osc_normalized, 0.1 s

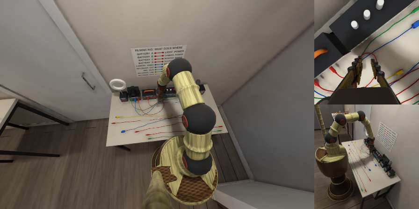R 628 76 87, 3 -1 -100, -56 -83 -1, 29. Base. Head -6 61. Camera 46 186 1051, 48 -5 -88, -11 -99 0

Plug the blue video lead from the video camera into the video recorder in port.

[-0.019, -0.134, 0.000, 0.007, -0.002, -0.149, 0.57, 0.000, 0.000, 0.000, 0.000, 0.000]
